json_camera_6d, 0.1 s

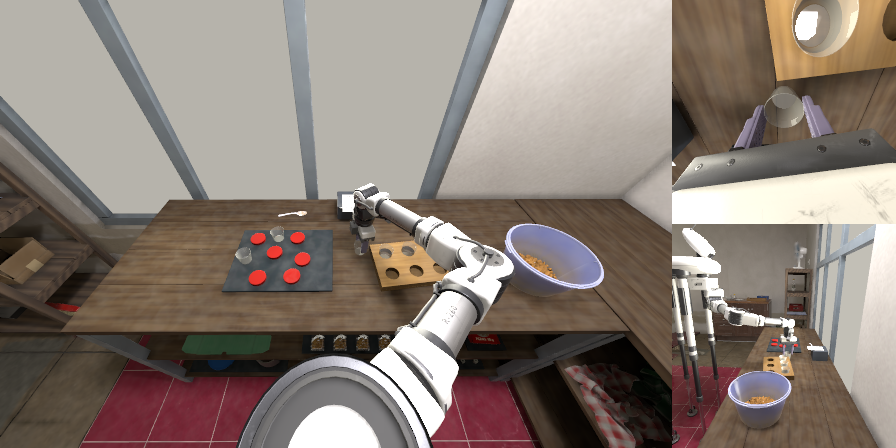R 94 75 841, 0 71 71, 23 69 -69, 51. Base. Head -1 45. Camera 1455, 0 -70 -71
{"arm": {"position": [0.094, 0.075, 0.841], "rotation": [0.974, -0.163, 0.160, 0.228, 0.686, -0.691], "gripper": 0.051}, "base": [0.000, 0.000, 0.000], "head": [-0.014, 0.789]}

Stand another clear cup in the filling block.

{"arm": {"position": [0.094, 0.063, 0.829], "rotation": [0.973, -0.164, 0.160, 0.229, 0.685, -0.691], "gripper": 0.045}, "base": [0.000, 0.000, 0.000], "head": [-0.014, 0.789]}
